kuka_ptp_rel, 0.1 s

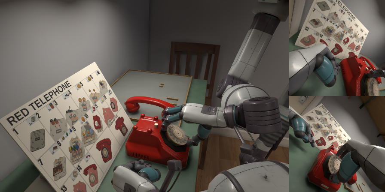R joints 40 -2 -53 95 -56 -113 64, 629 37 92, 23 -49 -84, 68 -53 50, 74, tips 22 9 153, 30 103 155, 6 103 155. L joints 61 24 -41 50 113 -71 -15, 774 87 47, -52 -74 -41, -84 54 8, 0, tips 29 -53 100, 26 -59 153, 8 -54 93. Torso joints 523. Base. Camera 925 523 503, -31 -84 -44, -94 34 1

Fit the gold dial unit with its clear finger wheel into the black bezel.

R: PTP_REL {A1 0.14, A2 -0.46, A3 0.33, A4 -0.76, A5 -0.31, A6 -0.43, A7 0.45}
R: GRIP(59.4)
L: PTP_REL {A1 0.06, A2 -0.07, A3 -0.01, A4 -0.19, A5 0.01, A6 -0.05, A7 -0.07}
